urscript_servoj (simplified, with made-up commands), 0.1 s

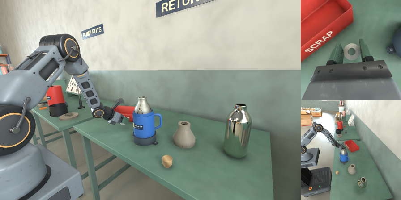R joints -22 45 112 -127 38 -23, 592 118 60, 79 -20 -58, -25 -97 0, 45. Torso joints 462. Camera 21 -468 399, 80 54 -26, 55 -84 -4
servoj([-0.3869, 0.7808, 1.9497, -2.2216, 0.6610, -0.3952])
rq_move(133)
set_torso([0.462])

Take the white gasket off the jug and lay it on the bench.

servoj([-0.3838, 0.8412, 1.9330, -2.2801, 0.6830, -0.3395])
rq_move(146)
